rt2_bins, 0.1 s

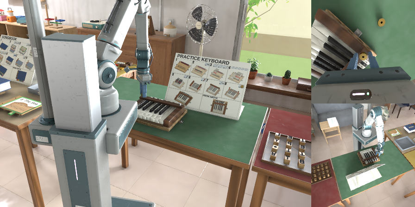R 412 -99 859, -1 0 -100, 86 51 -1, 31. Base. Camera -880 -396 1431, 89 16 -43, 18 -98 2

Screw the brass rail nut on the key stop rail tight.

0 128 128 128 128 128 86 254 128 128 128
